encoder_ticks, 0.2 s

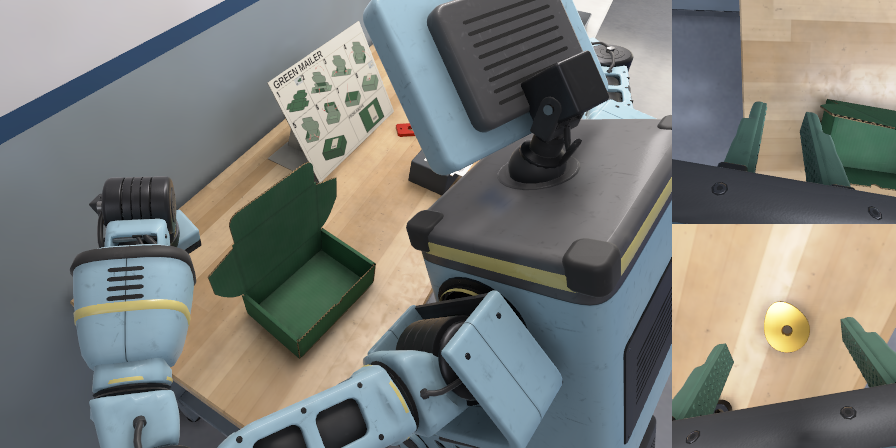R joints 119 75 -101 52 89 -71 24, 481 -755 97, 17 -20 -97, -72 -69 1, 92. L joints 150 75 -104 112 96 -92 36, 467 407 268, 26 0 -96, -1 -100 0, 30. Torso joints 414. Base. Camera 7 509 834, 45 -48 -75, -73 -68 0
3399,2898,902,2636,3056,1242,2325,92,3752,2899,870,3317,3143,998,2453,30,414,0,0,2048

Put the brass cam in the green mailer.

3357,2893,902,2630,3072,1280,2327,92,3752,2899,870,3317,3143,998,2453,30,413,0,0,2048
